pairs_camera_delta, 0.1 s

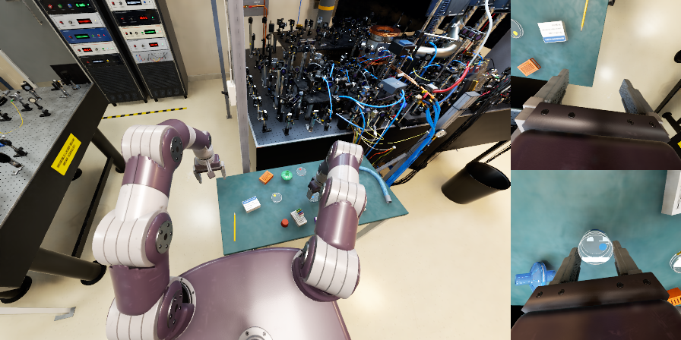R 325 134 1007, 0 61 80, -92 31 -24, 59. L -190 34 804, 0 61 79, -98 16 -12, 94. Base. Camera 921, 0 -61 -79

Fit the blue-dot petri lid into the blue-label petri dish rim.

R: position x=+1 y=+3 z=+4 grip=-3 | L: position x=+0 y=+0 z=+0 rotation rx=+0.1 ry=+0.0 rz=+0.0 | base forward=+0 left=+0 turn_left=+0.0
